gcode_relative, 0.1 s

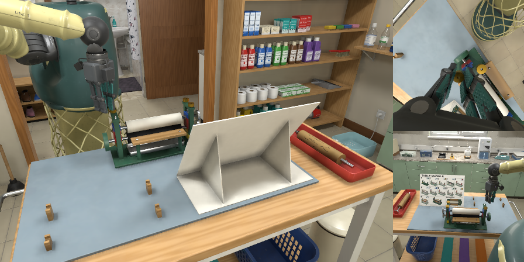R 629 -137 1094, -1 -1 -100, -31 95 -1, 20. Base. Camera 1475 -445 1439, -68 57 -46, 64 77 0

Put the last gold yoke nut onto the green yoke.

G91 G1 X0.2 Y4.3 Z-2.7 A0.0 B0.0 C3.6 S11.7
